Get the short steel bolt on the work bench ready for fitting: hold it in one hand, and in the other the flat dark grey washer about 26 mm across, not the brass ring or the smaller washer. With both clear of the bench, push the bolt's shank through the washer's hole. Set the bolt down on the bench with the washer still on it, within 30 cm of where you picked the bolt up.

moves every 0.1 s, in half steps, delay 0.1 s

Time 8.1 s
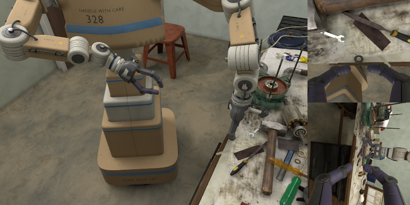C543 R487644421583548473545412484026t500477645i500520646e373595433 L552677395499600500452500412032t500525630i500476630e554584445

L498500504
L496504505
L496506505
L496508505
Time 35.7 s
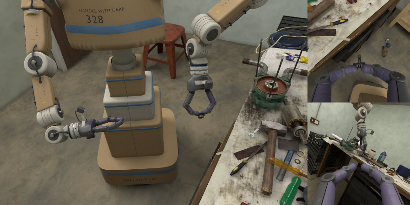C543 R449667405599491512507460409009t500487646i500513647e376629449 L526664402503586448405487473005t500513630i500490630e568577457

L607518470490470478500
L594530471493476483500e497518495
L574540475498482489500
L552552480501488494500e493536493
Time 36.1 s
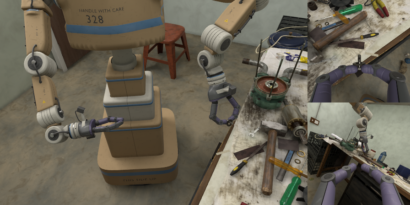C543 R449667405599491512507460409009t500487646i500513647e376629449 L549669396525581447411498454005t500513630i500490630e569580458

L529558486507494500500e492542491
L513554491511498505500
L507546496513500508500
L500528500514502510500
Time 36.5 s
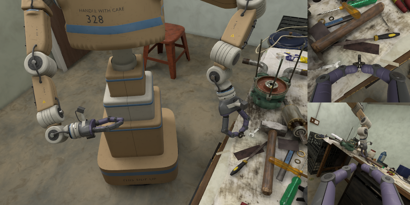C543 R449667405599491512507460409009t500487646i500513647e376629449 L557681392529583453414501449005t500513630i500490630e567587457

L498514504516502509500
L496506505516500509500
L495504503513500508500
L498500504508500504500
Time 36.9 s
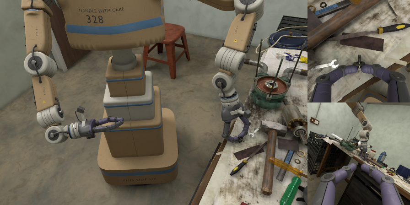C543 R449667405599491512507460409009t500487646i500513647e376629449 L557686392523590462414500450005t500513630i500490630e566588455

L498498504
hold
hold
hold
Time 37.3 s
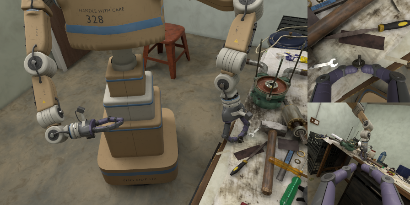C543 R449667405599491512507460409009t500487646i500513647e376629449 L557687393521591465414500450005t500513630i500490630e565588454

Rt500494500i500506500 Lt500498499i500504498
Rt500485500i500515500 Lt500499500i500501500
Lt500501500i500499500
Lt500503500i500497500
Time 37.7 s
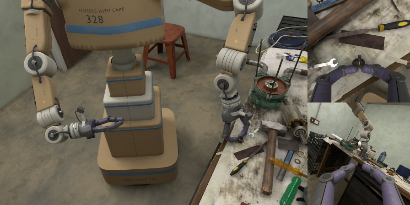C543 R449667405599491512507460409019t500481646i500517647e376629449 L557687393521591465414500450006t500513630i500490630e565588454

Lt500506500i500495500
Lt500518499i500481499
Lt500514500i500484500
Lt500509500
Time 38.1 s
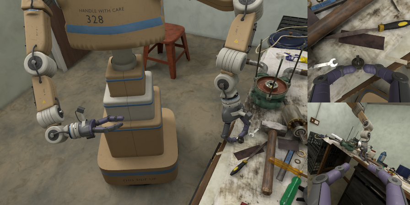C543 R449667405599491512507460409039t500472646i500527647e376629449 L557687393521591465414500450019t500520630i500484631e565588454

hold
hold
hold
hold
hold
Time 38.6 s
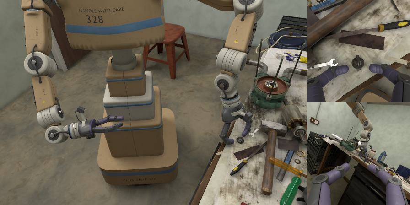C543 R449667405599491512507460409039t500472646i500528647e376629449 L557687393521591465414500450040t500529630i500472631e565588454

hold
L498494504
L496488505
L496476508
L493458512
L489442517
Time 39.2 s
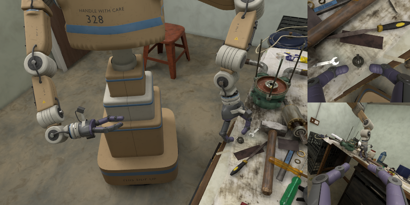C543 R449667405599491512507460409039t500472646i500528647e376629449 L557684394521591465414500450040t500529630i500472631e566587455

L482430527
L475424538
L472428545
L471438543
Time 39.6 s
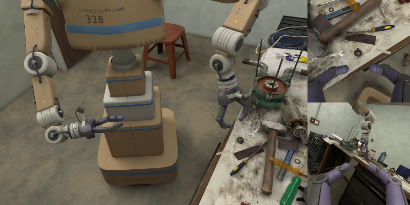C543 R449667405599491512507460409039t500472646i500528647e376629449 L553670400521591464414500450040t500529630i500472631e570581459

L477456534
L484470523
L492484513
hold
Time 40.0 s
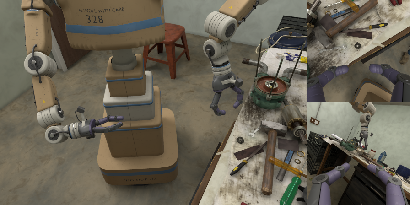C543 R449667405599491512507460409039t500472646i500528647e376629449 L549662406521591464414500450040t500529630i500472631e571576461

hold
hold
hold
hold
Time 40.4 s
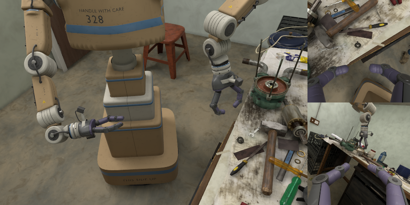C543 R449667405599491512507460409039t500472646i500528647e376629449 L549662406521591465414500450040t500529630i500472631e571576461

hold
hold
hold
hold
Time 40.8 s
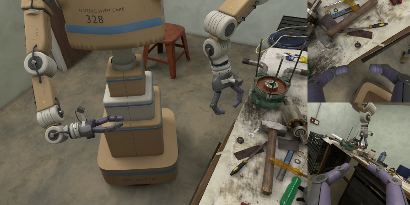C543 R449667405599491512507460409039t500472646i500528647e376629449 L549662406521591465414500450040t500529630i500472631e571576461

done
